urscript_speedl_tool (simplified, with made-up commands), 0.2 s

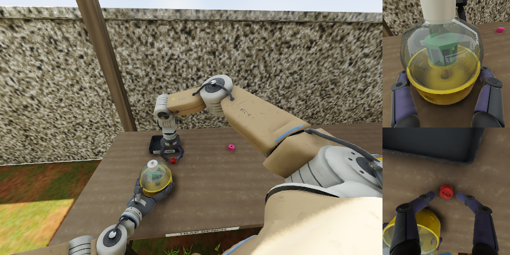R -94 510 449, 0 100 0, 98 0 19, 43, tips 0 -31 146, 0 29 146. L -148 505 312, 23 29 93, 97 0 -24, 126, tips 0 67 147, 0 -76 145. Base. Head -41 35. Camera 542, 0 58 82, 100 0 0

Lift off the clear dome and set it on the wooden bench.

right: speedl(in_tool([-0.046, -0.032, -0.167, 0.03, 0.10, 0.00]), a=5)
right: rq_move(152)
right: set_thumb([0.000, 0.000, 0.000])
right: set_index([0.000, 0.000, 0.000])
left: speedl(in_tool([0.000, 0.000, 0.000, 0.00, 0.00, 0.00]), a=5)
left: rq_move(31)
left: set_thumb([0.000, 0.006, -0.001])
left: set_index([0.000, 0.000, 0.000])
set_base([0.000, 0.000, 0.00])
set_head([0.00, 0.00])
